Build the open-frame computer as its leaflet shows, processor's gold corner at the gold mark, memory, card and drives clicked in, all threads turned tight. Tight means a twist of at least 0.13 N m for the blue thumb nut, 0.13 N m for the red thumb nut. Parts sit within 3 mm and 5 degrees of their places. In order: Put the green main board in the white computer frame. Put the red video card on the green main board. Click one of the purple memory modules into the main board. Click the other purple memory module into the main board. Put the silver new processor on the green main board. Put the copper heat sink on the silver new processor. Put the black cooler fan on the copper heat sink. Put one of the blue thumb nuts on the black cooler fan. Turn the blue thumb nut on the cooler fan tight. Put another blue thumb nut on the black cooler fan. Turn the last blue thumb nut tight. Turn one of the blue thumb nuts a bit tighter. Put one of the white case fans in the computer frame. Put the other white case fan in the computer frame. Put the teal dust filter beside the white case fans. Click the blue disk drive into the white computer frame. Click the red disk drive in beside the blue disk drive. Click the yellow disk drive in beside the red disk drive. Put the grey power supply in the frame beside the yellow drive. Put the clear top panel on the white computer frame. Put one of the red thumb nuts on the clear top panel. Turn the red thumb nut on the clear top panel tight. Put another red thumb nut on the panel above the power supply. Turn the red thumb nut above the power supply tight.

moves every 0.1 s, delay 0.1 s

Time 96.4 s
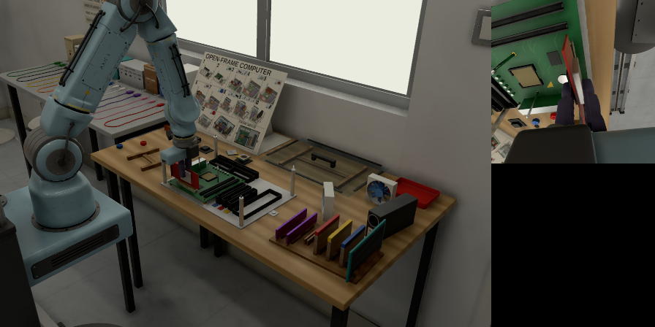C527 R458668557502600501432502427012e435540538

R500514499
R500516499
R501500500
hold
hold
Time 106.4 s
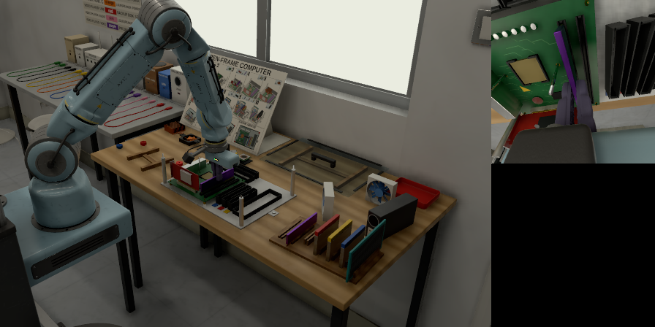C527 R480671558502600500573499432005e455550525

R500517500
R501501500
hold
R500500500
hold
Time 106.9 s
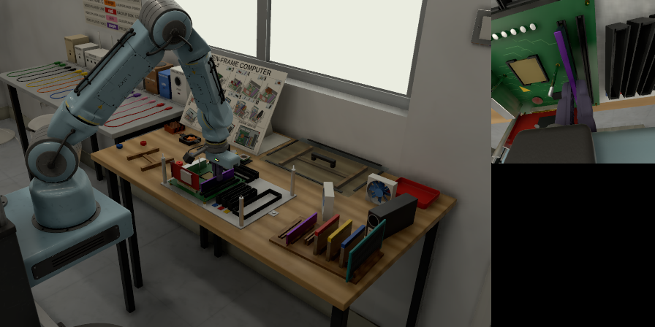C527 R480671559501600501573500432005e455550524

hold
hold
R500500500500500499510
R499500500500500500506
hold
hold
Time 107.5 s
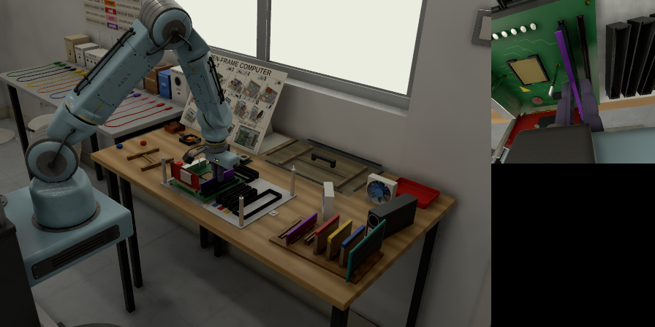C527 R480671558501600501573500432014e455550524

hold
hold
R499497501
R499488501
R503480496
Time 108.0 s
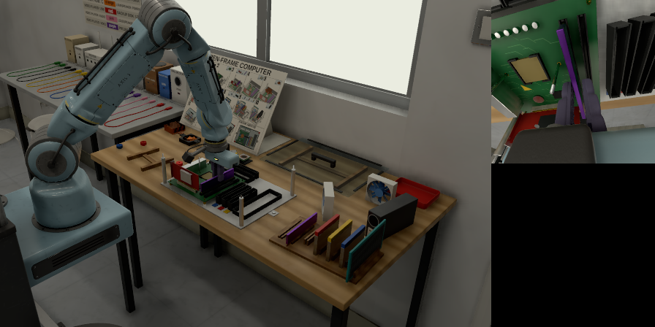C527 R480669559501600501573500432012e454549523

R515479485
R527483474500500500503
R535492465500499500503
R540499460
R543503457500499500500
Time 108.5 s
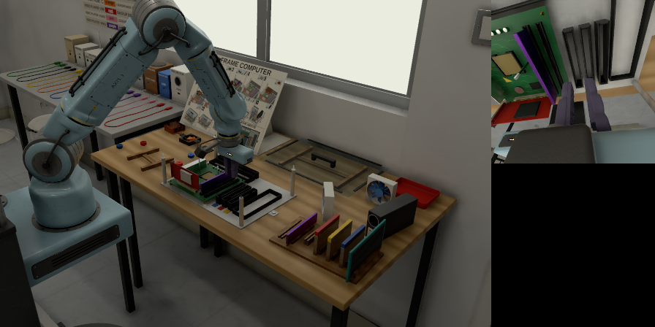C527 R494662544501600501574500432015e456548509

R544503456500499500500e517515466
R543502456500499500500
R543502457500499500500
R543502458
R543502458500499500500
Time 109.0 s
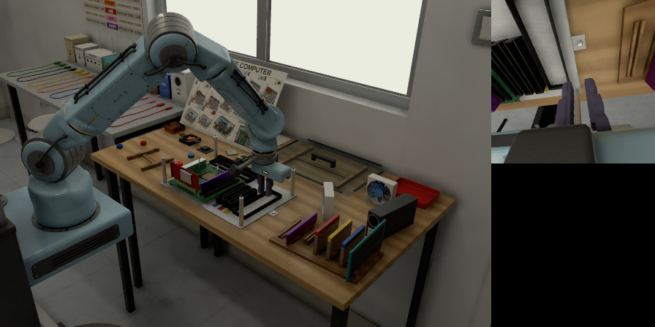C527 R518663520501600501575500434015e464557493

R541502459500498500500
R538502463
R530502471
R519502481e507514490
R510503490e504509494
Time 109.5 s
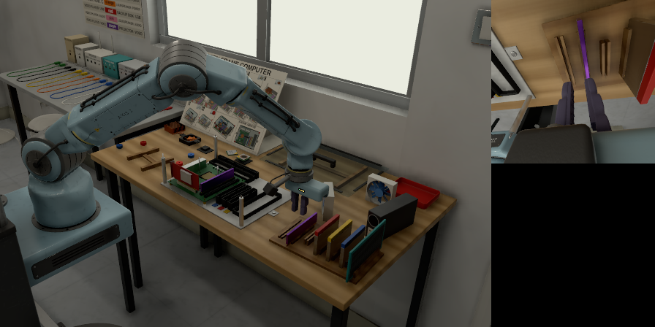C527 R536664503500600501576500435015e470568484

R504503496e503505498
R501502500e501502500
hold
hold
R500508500
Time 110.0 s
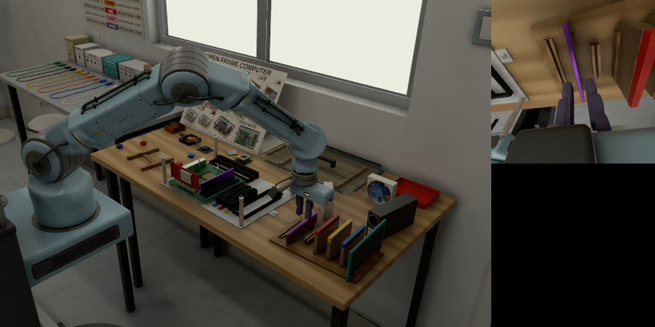C527 R537665501501600500576500435015e471569483

R500516499499500500500
R500518500
R500514500
R501511499
R502508499
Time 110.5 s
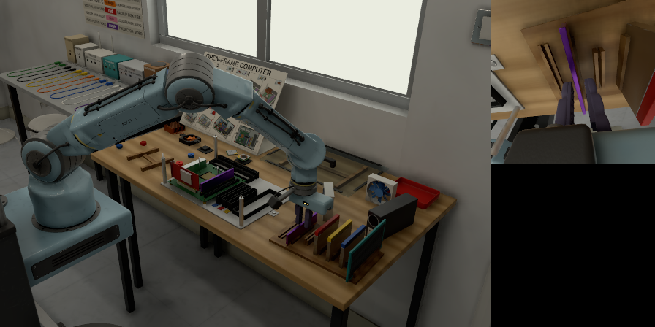C527 R537673501501600500576499435015e474573484

R501504499
hold
hold
R500500500500500500485
hold
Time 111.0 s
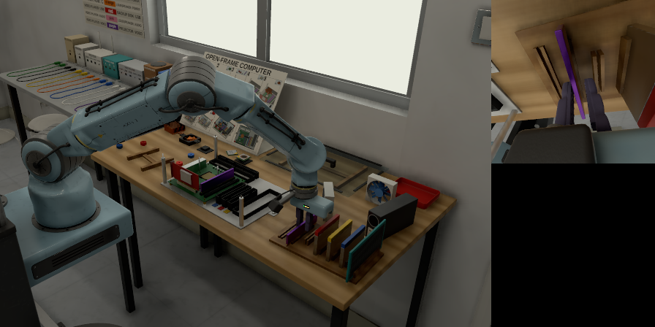C527 R538674501501600499576499435015e474574484

hold
hold
hold
hold
hold
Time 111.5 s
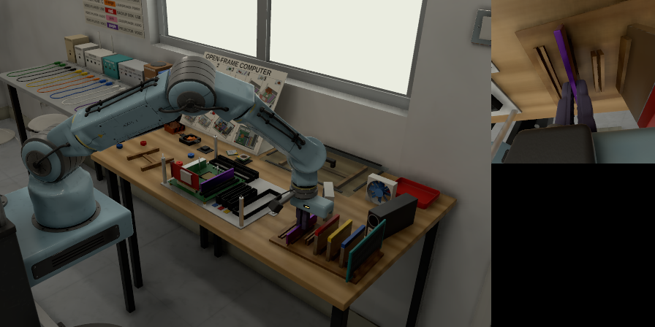C527 R538674501501600500576499435005e474574484

hold
R500489501
R499477501
R496462504
R491453508
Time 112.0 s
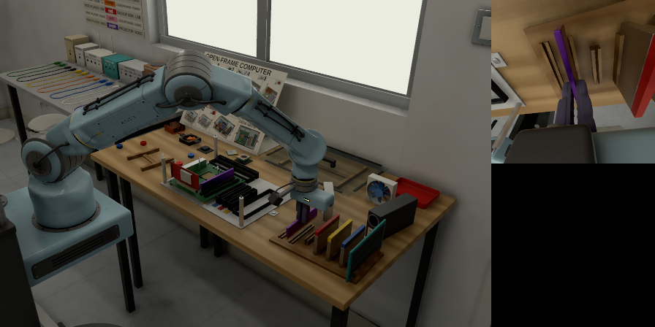C527 R537665502501600500576499435005e471568484

R481452518e476465506
R472459528500501500500e474465509
R463473537
R458488543500501500500
R455497545
